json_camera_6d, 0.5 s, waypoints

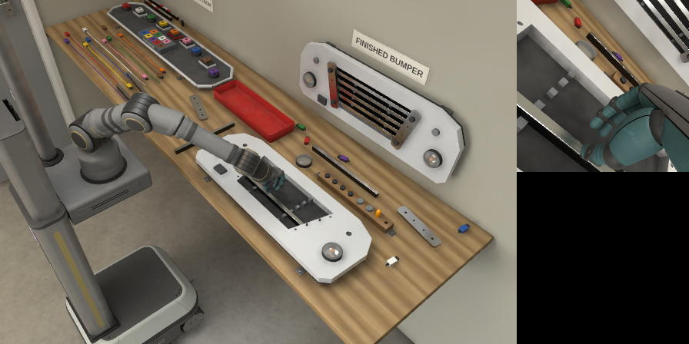R 44 51 1485, -1 69 72, 81 -41 41, 19, tips 13 23 105, 20 55 106, 6 55 105. Base. Camera 1162, 0 -71 -70
{"arm": {"position": [0.044, 0.051, 1.485], "rotation": [-0.583, -0.593, 0.556, 0.813, -0.413, 0.411], "gripper": 0.019, "thumb": [0.013, 0.023, 0.105], "index": [0.020, 0.055, 0.106], "middle": [0.006, 0.055, 0.105]}, "base": [0.000, 0.000, 0.000]}

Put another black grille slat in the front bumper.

{"arm": {"position": [-0.032, -0.099, 1.611], "rotation": [-0.582, -0.587, 0.563, 0.813, -0.410, 0.413], "gripper": 0.023, "thumb": [0.013, 0.021, 0.104], "index": [0.020, 0.058, 0.106], "middle": [0.005, 0.057, 0.105]}, "base": [0.000, 0.000, 0.000]}
